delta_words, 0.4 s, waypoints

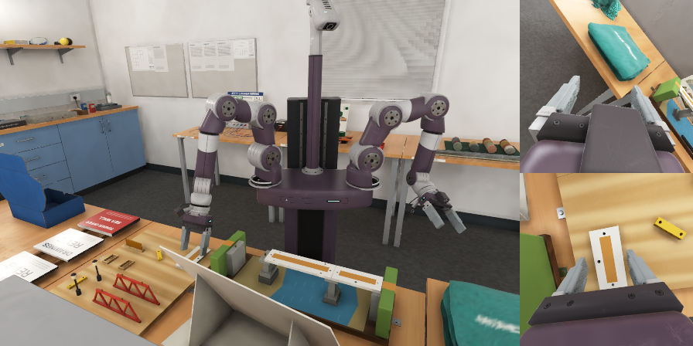R -249 612 919, -17 92 -35, -89 1 46, 71. L 612 543 910, 11 41 -91, -90 -36 -26, 94. Base. Camera 651, -1 35 94, 100 3 0

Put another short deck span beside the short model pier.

R left 4 down 22 near 3 tipaway 0 L right 0 tipaway 0 B500500500
